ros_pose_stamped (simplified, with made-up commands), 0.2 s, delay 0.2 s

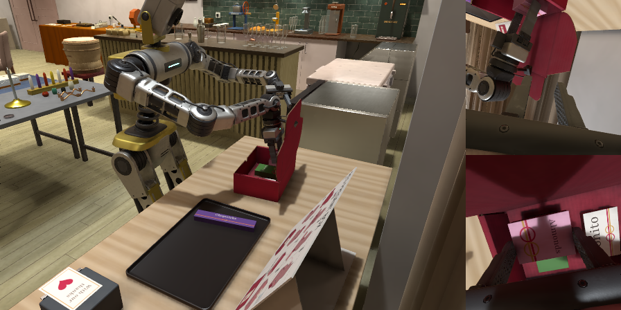R 514 46 872, 20 0 -98, -1 -100 -1, 78. L 485 221 1016, 50 -82 -28, 85 52 0, 33. Base. Camera 784 -1081 1445, -33 83 -45, 93 38 0
right_pose: {position: {x: 0.5142, y: 0.0462, z: 0.8717}, orientation: {x: -0.995, y: 0.003, z: -0.103, w: 0.002}}
right_gripper: {position: 0.0775}
left_pose: {position: {x: 0.4846, y: 0.2213, z: 1.0161}, orientation: {x: 0.390, y: 0.700, z: -0.294, w: 0.521}}
left_gripper: {position: 0.0332}
base: {forward: 0.0000, left: 0.0000, turn_left: 0.000}

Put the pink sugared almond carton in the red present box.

right_pose: {position: {x: 0.5149, y: 0.0469, z: 0.8344}, orientation: {x: -0.995, y: 0.003, z: -0.103, w: 0.002}}
right_gripper: {position: 0.0925}
left_pose: {position: {x: 0.4846, y: 0.2213, z: 1.0163}, orientation: {x: 0.391, y: 0.699, z: -0.294, w: 0.522}}
base: {forward: -0.0001, left: 0.0000, turn_left: 0.000}
